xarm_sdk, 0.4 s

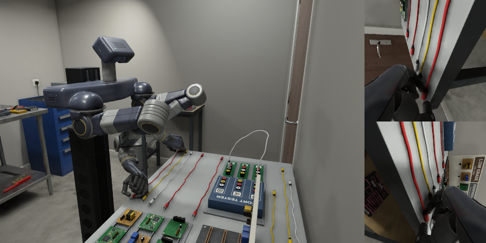R 273 -248 1, 0 -70 -72, 100 -1 0, 9, tips 17 30 107, 18 63 107, 7 43 74, -10 40 66, -22 39 60. L 273 250 1, 0 69 -72, -100 0 -1, 9, tips 17 -30 106, 18 -64 108, 6 -43 74, -10 -40 66, -22 -39 60. Base. Camera 717 -922 508, -33 91 -26, 94 34 0
right.set_servo_cartesian([272.6, -247.8, 1.3, 179.8, 44.4, 89.5])
right.set_gripper_position(78)
right.move_thumb(17.4, 29.5, 107.0)
right.move_index(17.7, 63.4, 107.5)
right.move_middle(6.6, 43.3, 73.7)
right.move_ring(-9.9, 40.0, 66.4)
right.move_little(-21.7, 38.8, 59.8)
left.set_servo_cartesian([272.7, 249.8, 1.3, -179.6, 44.0, -89.6])
left.set_gripper_position(79)
left.move_thumb(17.3, -29.6, 106.4)
left.move_index(17.6, -64.0, 107.7)
left.move_middle(5.9, -43.1, 74.4)
left.move_ring(-9.8, -40.4, 66.2)
left.move_little(-21.5, -38.9, 59.5)
base.move(0.0, 0.0, 0.0)

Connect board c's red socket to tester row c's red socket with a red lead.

right.set_servo_cartesian([272.7, -247.8, -1.0, 180.0, 44.3, 89.7])
right.set_gripper_position(60)
right.move_thumb(17.4, 29.2, 105.8)
right.move_index(17.8, 57.6, 107.5)
right.move_middle(6.6, 43.4, 73.8)
right.move_little(-21.5, 38.7, 59.8)
left.set_servo_cartesian([272.7, 249.8, -1.0, -179.8, 44.0, -89.8])
left.set_gripper_position(61)
left.move_thumb(17.3, -28.7, 106.4)
left.move_index(17.8, -58.0, 107.7)
left.move_middle(5.7, -43.2, 74.6)
left.move_ring(-9.8, -40.4, 66.4)
left.move_little(-21.3, -38.9, 59.5)
base.move(0.1, 0.0, 0.0)
